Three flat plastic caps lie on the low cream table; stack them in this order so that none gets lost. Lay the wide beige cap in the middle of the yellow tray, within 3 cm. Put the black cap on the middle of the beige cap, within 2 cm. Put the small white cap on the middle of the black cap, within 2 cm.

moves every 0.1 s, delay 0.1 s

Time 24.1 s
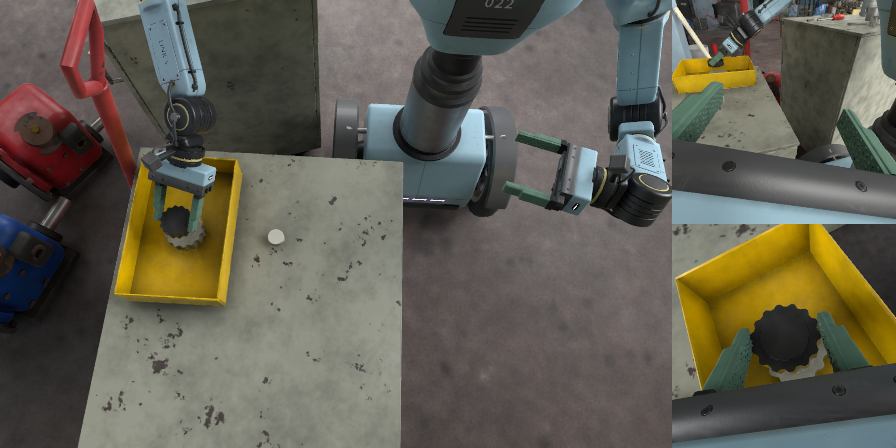C572 R422721323474564428406500534062e429648426 L579683339407508537538520591110e659714380

R499517501
R499519500
R500517500
R500512500
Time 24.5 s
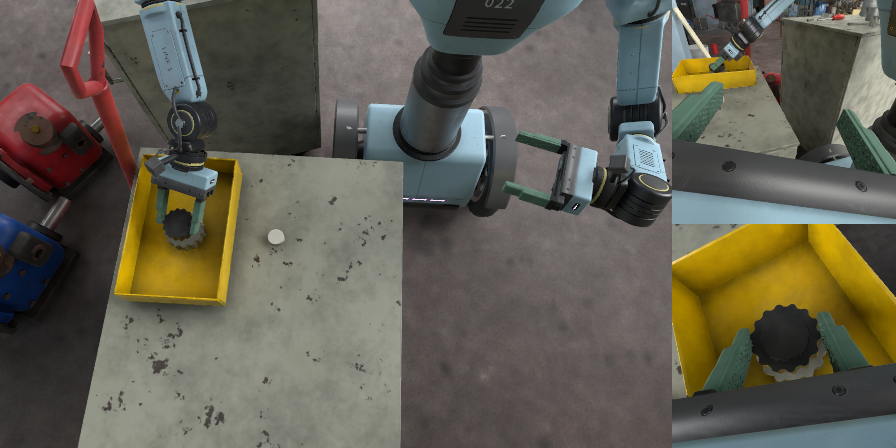C572 R421727323474564427406500534062e429649422 L579683339407508537538520591110e659714380

R500508501
hold
hold
R500502500
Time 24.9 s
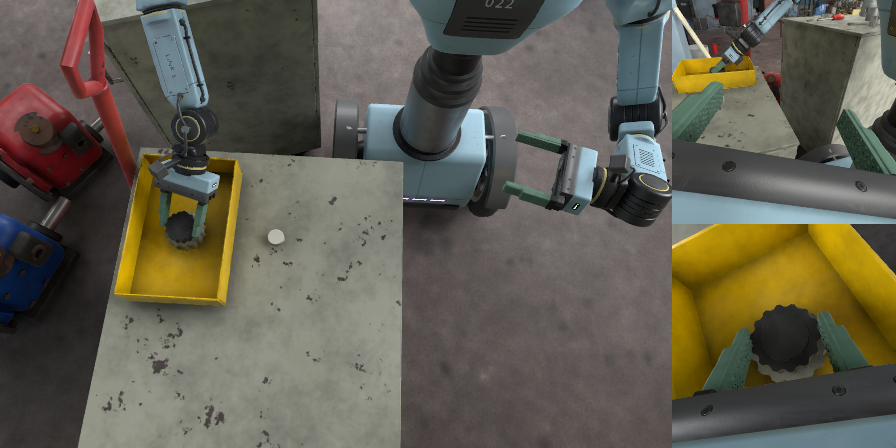C572 R421730323474564427406500534062e429650421 L579683339407508537538520591110e659714380

hold
R500502500500500500520
R500501500
R500499500
R500498500
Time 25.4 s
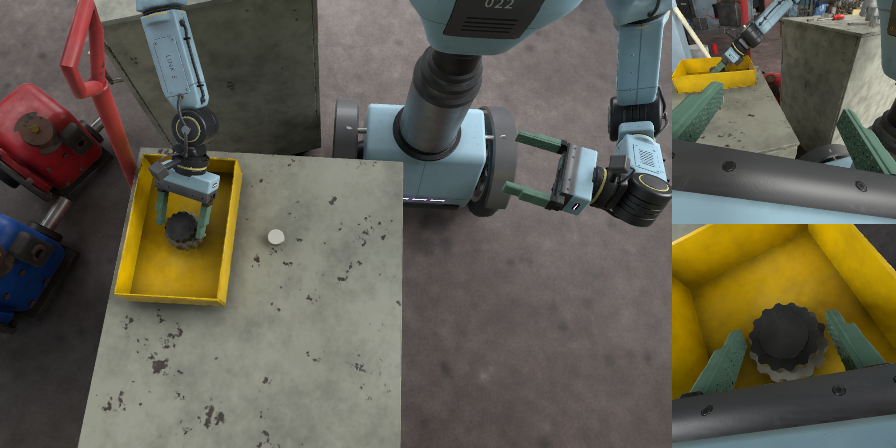C572 R421730323474564428406500534082e429650421 L579683339407508537538520591110e659714380

hold
hold
hold
R503488501
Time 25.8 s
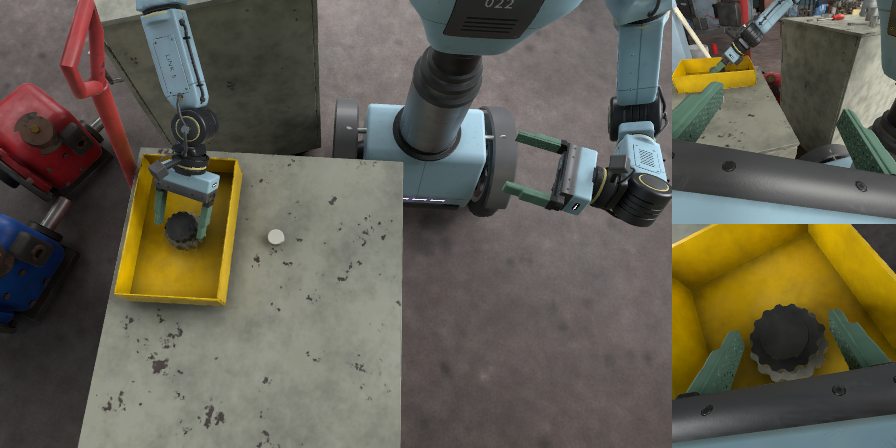C572 R421730323474564428406500534082e429650421 L579683339407508537538520591110e659714380

R508477501
R519470503500501500500
R531469505e501499516 Le500499500
R542474506500501500500
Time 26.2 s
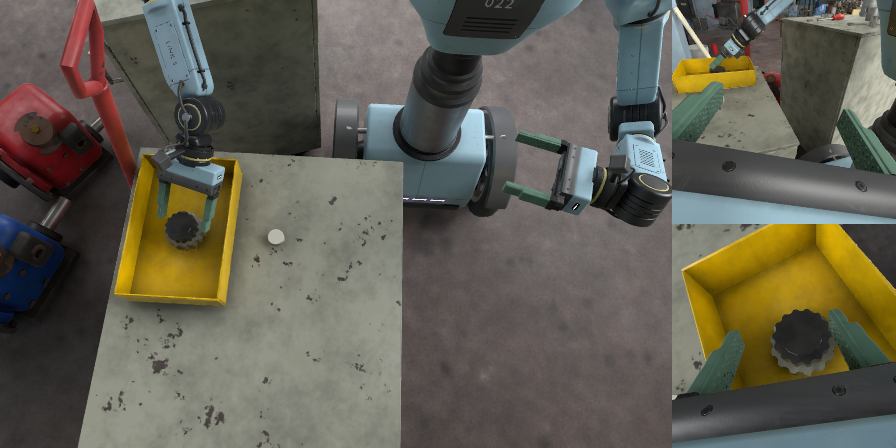C572 R429719324473564428406500535082e429648428 L579683339407508537538520591110e659713380

R550481506500501500482
R554491506
R554498505500501500500
R553507503
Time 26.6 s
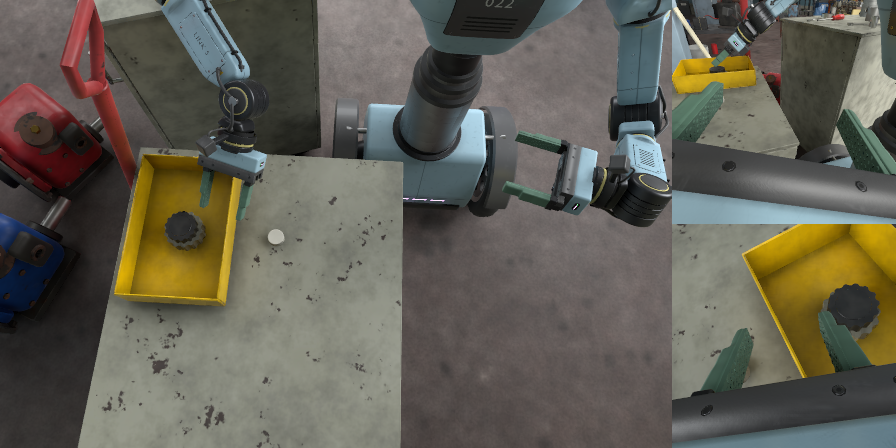C572 R449713327472564428407500536064e429648426 L579683339407508537538520591110e659713380

R552516501500501500500
R543525496500501500500
R533533493500501499500e510514447
R518531491
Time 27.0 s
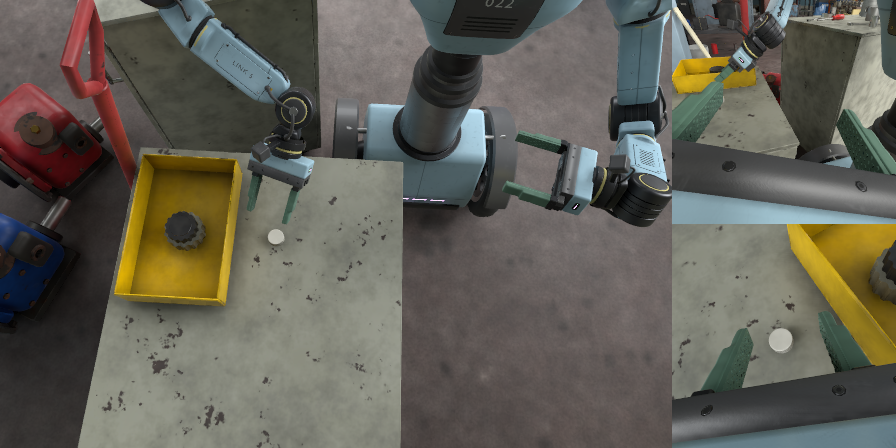C572 R471724326471564429407500537064e431654401 L579683339407508537538520591110e659713380

R506524491
R501514495
R500505499501500500500
R500500500
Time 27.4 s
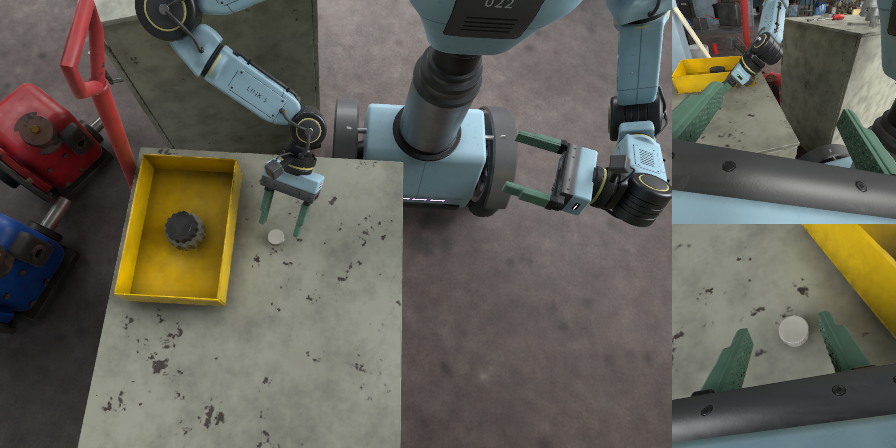C572 R472730323471564429407500538064e433657395 L579683339407508537538520591110e659713380

hold
R499502499
R495510495
R492518491
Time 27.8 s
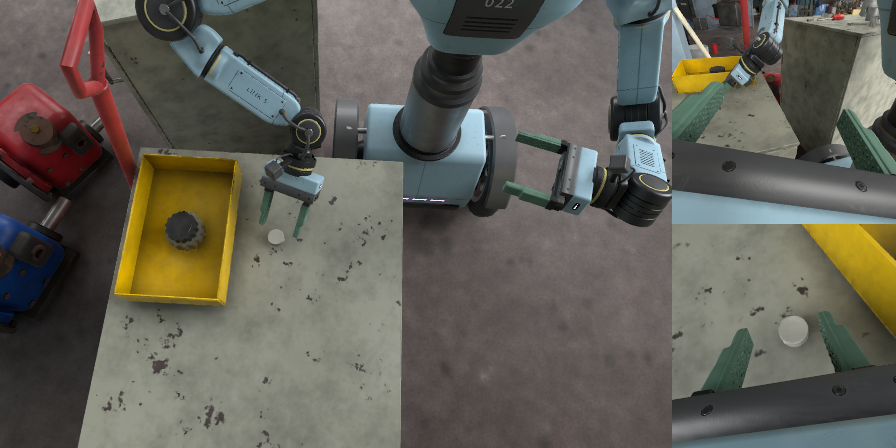C572 R472732322471564429407500538064e433657394 L579683339407508537538520591110e659713380

R493519492
R496515495
R499508498
hold
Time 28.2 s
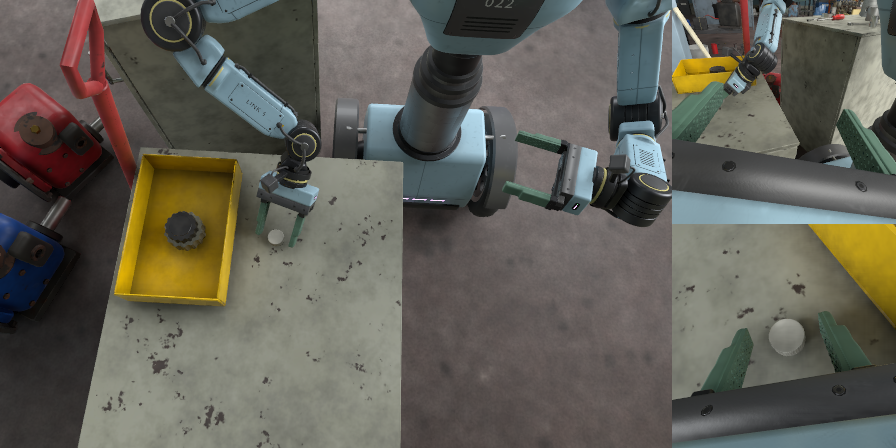C572 R470738320471564429407500537064e435660392 L579683339407508537538520591110e659713380

hold
R500500500500500500460
R500500500500500500460
R500500500500500500460
R500500500500500500460
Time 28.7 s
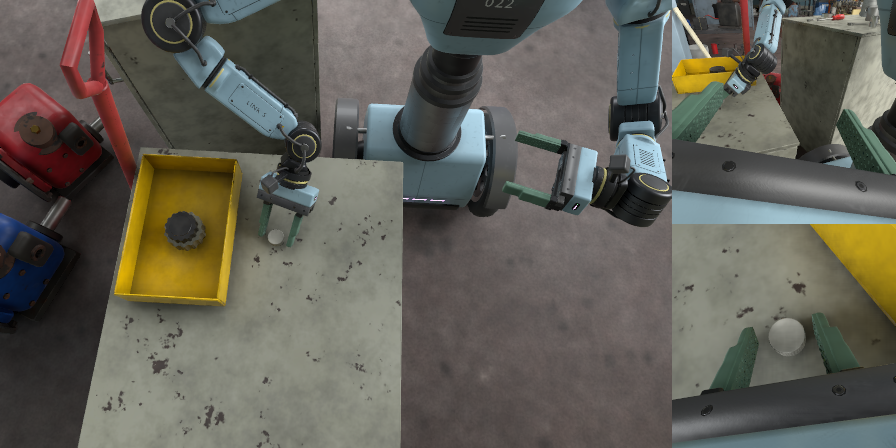C572 R470738320471564429407500537039e435660392 L579683339407508537538520591110e659713380

R499500500500500500467
hold
hold
hold
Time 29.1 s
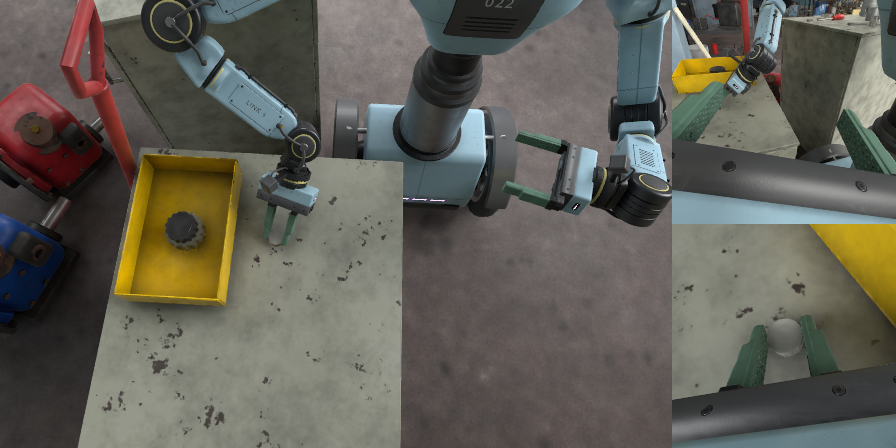C572 R469738320471564429407500537033e434659392 L579683339407508537538520591110e659713380

R499489500500501500500
R497477500
R492467500500501500500
R485461501500502500500
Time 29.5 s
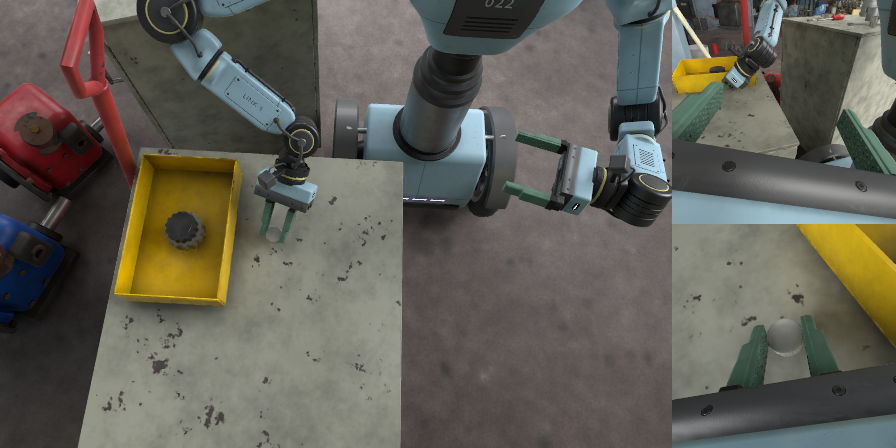C572 R468730320470564429408500539033e432656396 L579683339407508537538520591110e659713380

R475461502500503500500
R466466502
R458473502499502500500
R453481502499502500500
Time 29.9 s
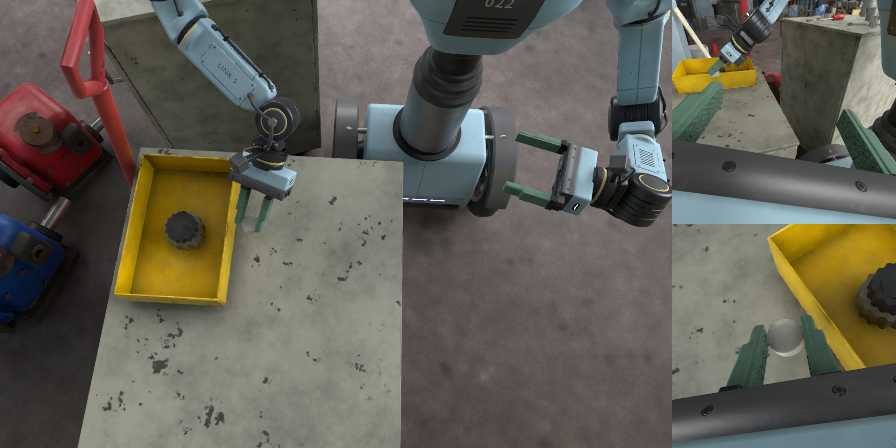C572 R454715321468564430409500542033e429650412 L579683339407508537538520591110e659713380

R450489503500503500500
R449496503
R451502503500502501500
R455507503500502501500
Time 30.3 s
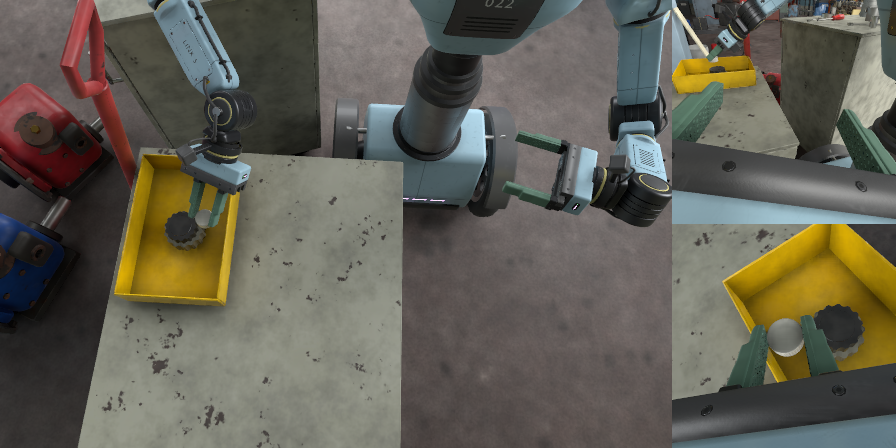C572 R432713322466564432411500545033e429648424 L579683339407508537538520591110e659713380

R466509502500502500500
R477510502
R489507502
R497503501
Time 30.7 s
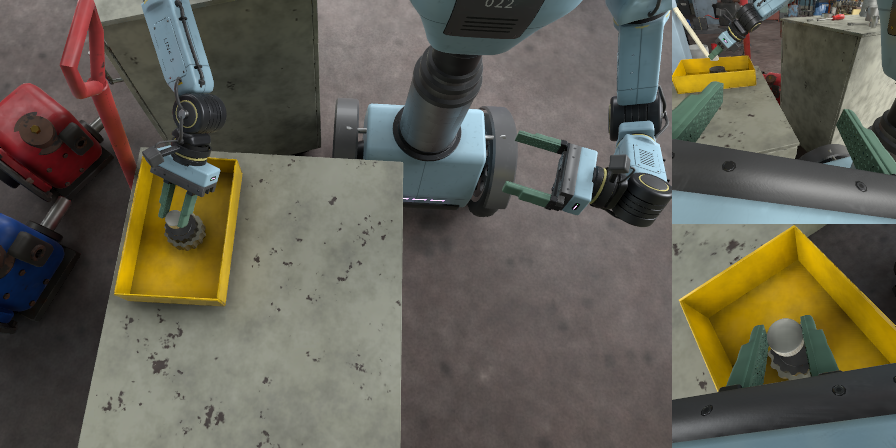C572 R422716323465564432411500546033e429648426 L579683339407508537538520591110e659713380

hold
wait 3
R500500499
R501500499
hold
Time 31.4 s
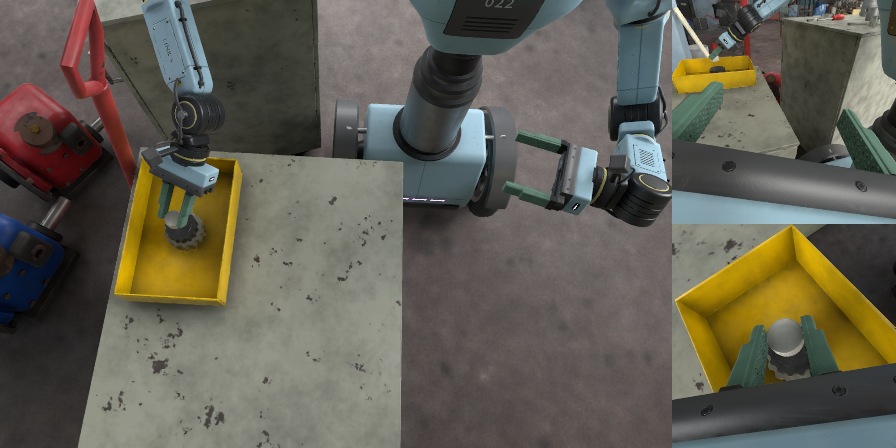C572 R422716323465564432411500546033e429648426 L579683339407508537538520591110e659713380

hold
hold
R500509500
R499518501
R499521501
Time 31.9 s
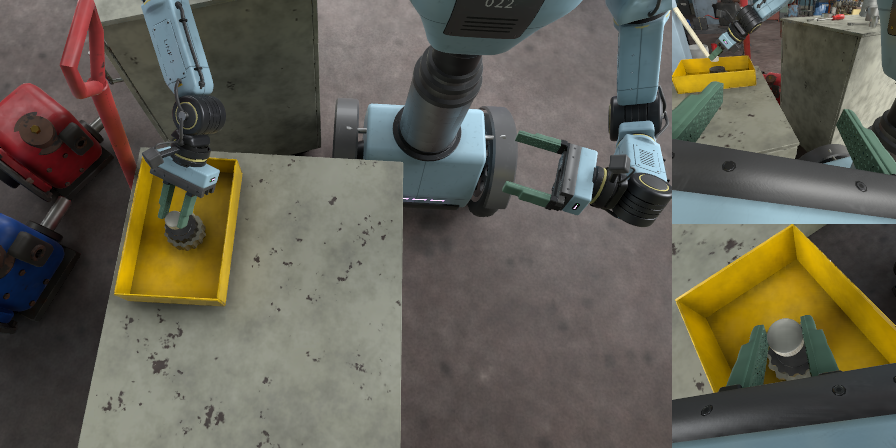C572 R422719323465564432411500546033e429649424 L579683339407508537538520591110e659713380

R500518501
R500512500
R500508500
hold
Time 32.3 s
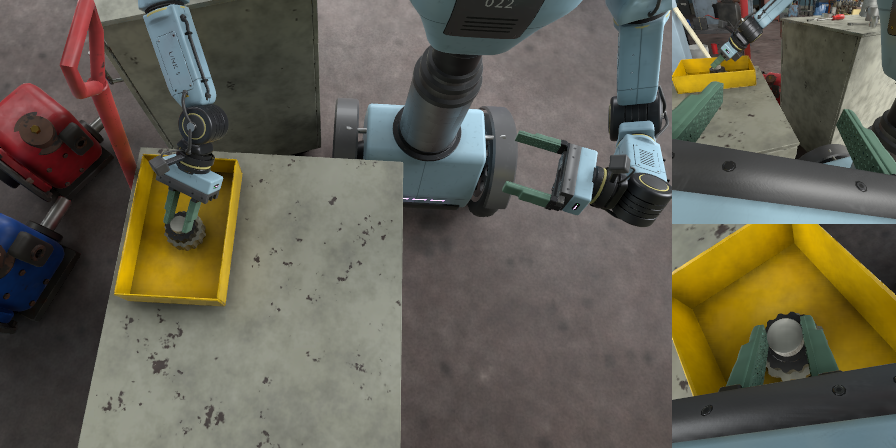C572 R422725323465564432411500546033e429649422 L579683339407508537538520591110e659713380

hold
hold
R500502501500500500520
R500500501
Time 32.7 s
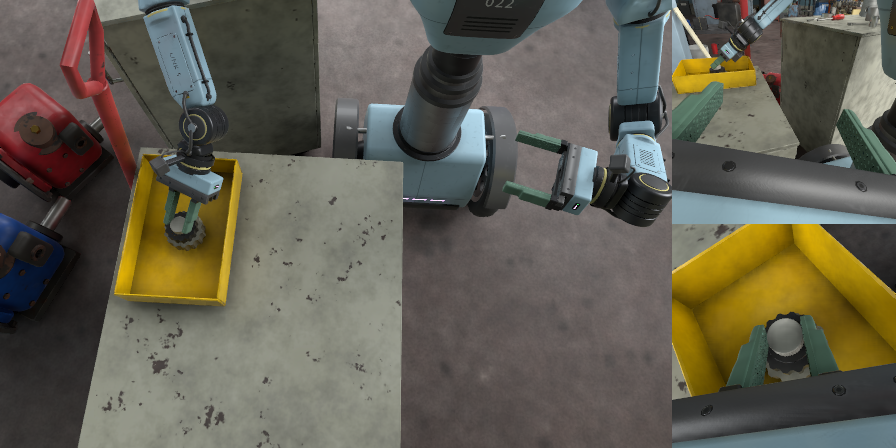C572 R422726323465564432411500546042e429649421 L579683339407508537538520591110e659713380

hold
hold
hold
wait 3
R501491501500500500540
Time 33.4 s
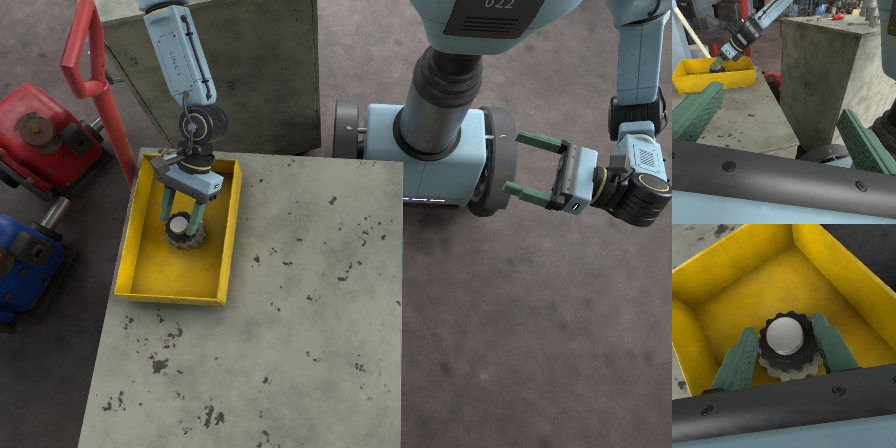C572 R422725323465564432411500546053e429649422 L579683339407508537538520591110e659713380

R502482504500500500540
R505474510500500500540e502499523 Le499500500
R508469515500500500534
R511467519
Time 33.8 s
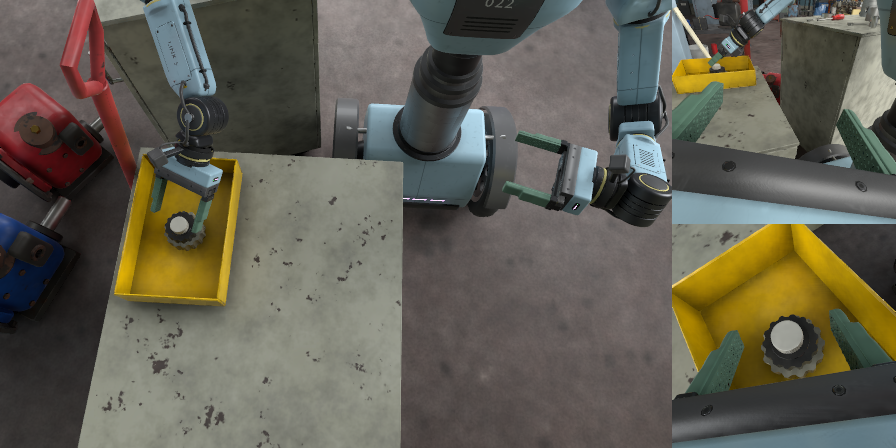C572 R423717326464564432411500546098e429648431 L579683339407508537538520590110e659713380

R512468523
R513469524
R512473523
R510480518
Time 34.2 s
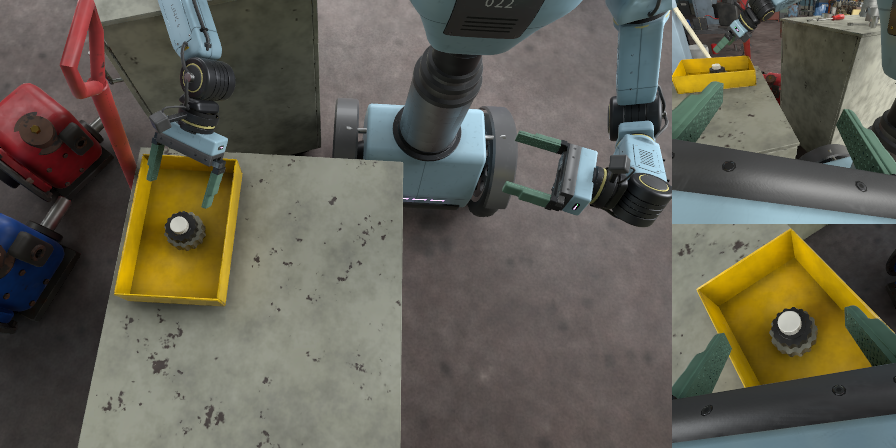C572 R429703336464564432411500546110e432646444 L579683339407508537538520590110e659713380

R507486513
R503492507e503501510
Re501502504
hold
